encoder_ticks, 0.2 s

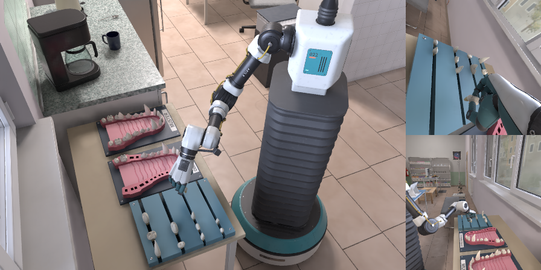R joints 6 30 98 18 -63 5, 488 -422 42, 5 -15 -99, 100 -4 6, 3, tips 18 33 107, 19 58 108, 7 44 65, -10 41 58, -22 41 53. Torso joints 400. Base. Camera 1284 -139 1145, -70 -18 -69, -24 97 0
2117,2388,3162,2256,1332,2105,3,18,33,107,19,58,108,7,44,65,-10,41,58,-22,41,53,400,0,0,2048

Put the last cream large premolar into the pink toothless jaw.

2079,2553,3121,2578,1429,1872,0,18,36,105,19,55,107,7,44,65,-11,42,58,-21,41,53,400,0,0,2048
